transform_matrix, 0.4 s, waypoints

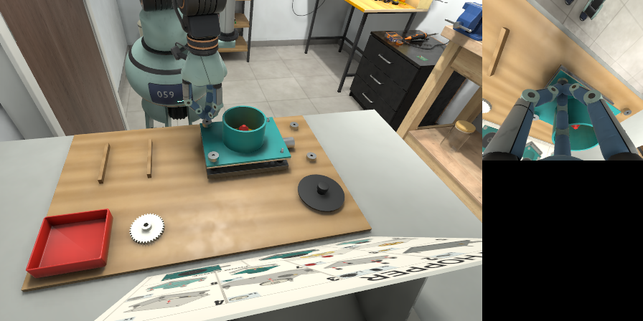R 383 110 95, 0 0 -100, -17 99 0, 0, tips 0 -7 147, 6 3 147, -7 3 147. Base. Camera 915 94 470, -69 14 -71, 15 99 5
matrix: -0.986 -0.168 0.005 0.383 -0.168 0.986 0.000 0.110 -0.005 -0.001 -1.000 0.095; gripper: 0.000; thumb: 0.000 -0.007 0.147; index: 0.006 0.003 0.147; middle: -0.007 0.003 0.147
base: 0.000 0.000 0.000

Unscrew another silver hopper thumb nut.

matrix: -0.702 0.712 0.007 0.383 0.713 0.702 0.003 0.110 -0.003 0.007 -1.000 0.091; thumb: 0.000 -0.003 0.145; index: 0.001 0.000 0.144; middle: -0.001 0.000 0.144
